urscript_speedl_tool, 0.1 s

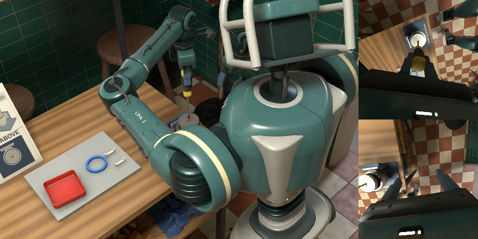R 129 978 1239, -20 96 19, 70 0 72, 90. L -20 864 1094, 2 100 0, 15 -1 -99, 29. Base. Camera 1172, -3 69 72, 100 5 0

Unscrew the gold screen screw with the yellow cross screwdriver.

speedl(in_tool([0.000, 0.000, 0.000, 0.00, 0.00, 0.00]), a=5) # right
rq_move(46) # right
speedl(in_tool([0.000, -0.001, -0.012, -0.03, -0.01, 1.30]), a=5) # left
rq_move(255) # left
set_base([0.000, 0.000, 0.00])
